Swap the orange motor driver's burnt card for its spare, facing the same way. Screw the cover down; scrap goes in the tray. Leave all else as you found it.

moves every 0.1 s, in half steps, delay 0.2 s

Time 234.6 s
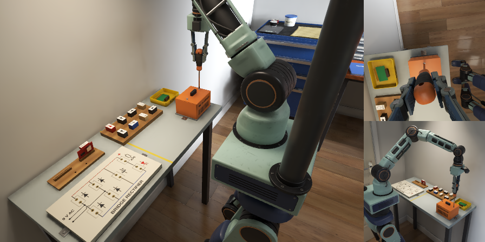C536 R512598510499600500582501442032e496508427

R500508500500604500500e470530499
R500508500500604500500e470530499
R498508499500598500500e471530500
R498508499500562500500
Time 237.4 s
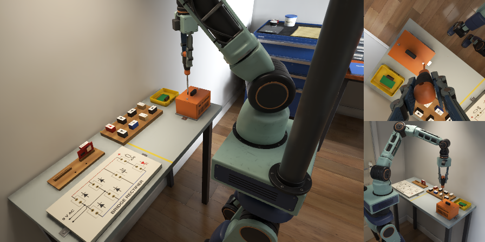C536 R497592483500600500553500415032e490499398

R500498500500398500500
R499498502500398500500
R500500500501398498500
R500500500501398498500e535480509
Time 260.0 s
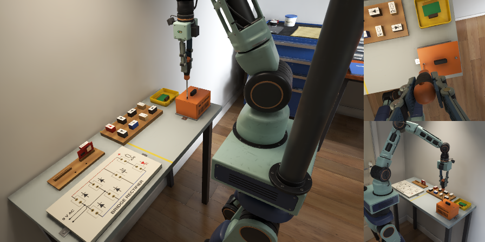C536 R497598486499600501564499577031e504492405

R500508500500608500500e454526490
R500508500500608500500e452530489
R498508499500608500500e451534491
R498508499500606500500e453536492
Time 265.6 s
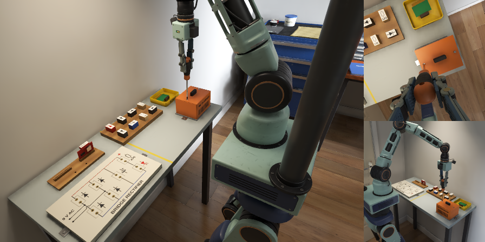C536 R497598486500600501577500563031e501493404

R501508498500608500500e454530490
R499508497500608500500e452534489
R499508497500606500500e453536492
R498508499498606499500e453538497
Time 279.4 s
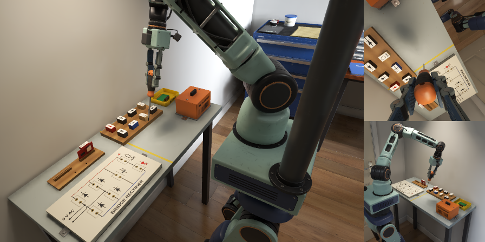C536 R460599449481593468568489427031e483504389

R483594488491476520500
R501604507494480519500
R509594515497482516500e472554562
R508570510498490510500e477546542
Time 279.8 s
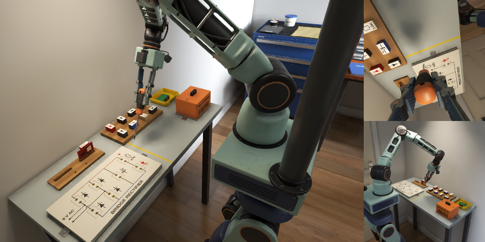C536 R454617444474586457582497443031e478511399

R506548507
R508530512502500501500
R514524522500500500507
R520536533501500498500
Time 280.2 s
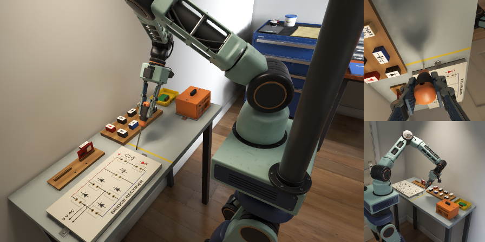C536 R456628446471584455585501447031e475519406

R524546539
R526552540
R524556539e492548542
R520560533
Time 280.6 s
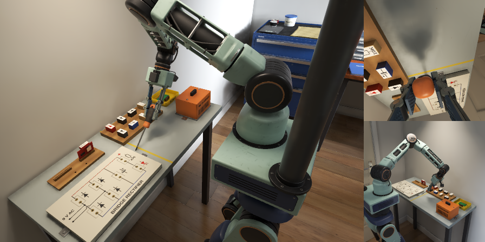C536 R460637454472584454585500447031e474526416

R516562527
R513558519
R509552513
R503540508
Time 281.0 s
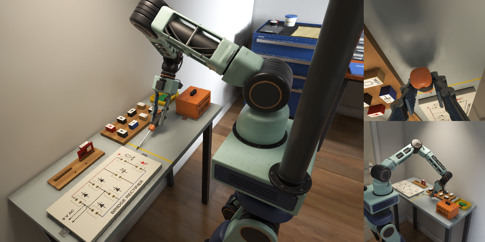C536 R464649460472584454585500447031e473534422

R503530503503500499523e493524506
R502516501
hold
hold
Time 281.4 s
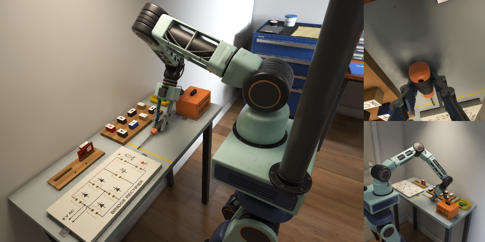C536 R465656461472585455585500447036e472541426

hold
hold
hold
hold
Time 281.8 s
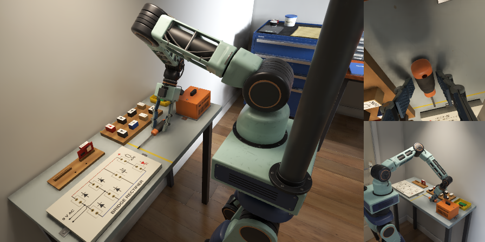C536 R465656461472585455585500447053e472541426

R501484503
R502464505500500500503
R504434506
R507412510498500499513e514450484
R508398512e515446481
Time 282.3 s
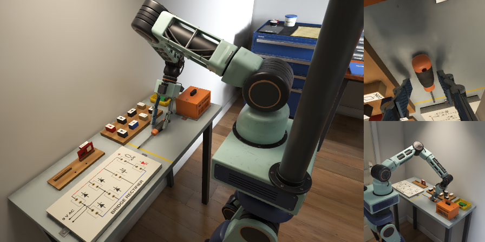C536 R465651462472585455585500447057e473538425

R508396510500498500513e519444478
R507398510e522446479
R507408510498500499507e522454486
R505430509498500499500e518466490
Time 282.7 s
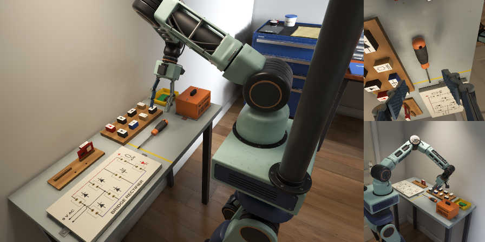C536 R467627464472585456585501448076e478523420

R503454503e511480494
R502478501
hold
hold
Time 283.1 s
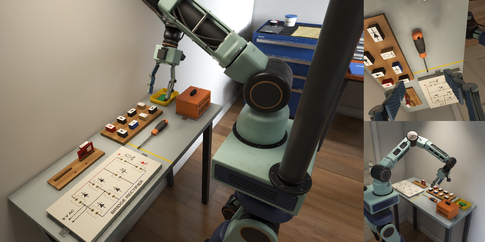C536 R468616466472585455585500448080e480518418

hold
hold
hold
hold
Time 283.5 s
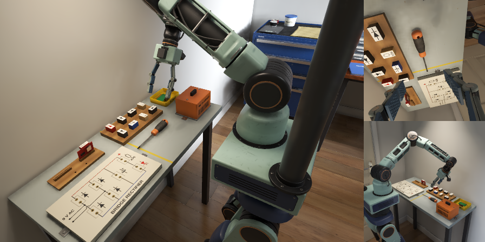C536 R468616466472585455585500448081e480518418

hold
hold
hold
hold
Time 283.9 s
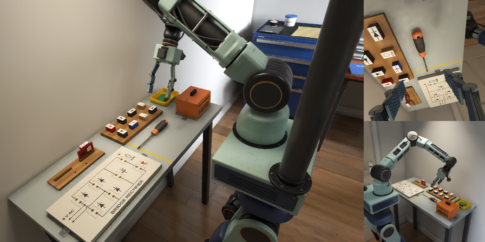C536 R468616466472585455585500448081e480518418

hold
hold
hold
hold
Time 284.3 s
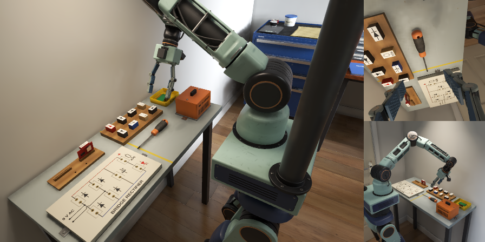C536 R468616466472585455585500448081e480518418

done
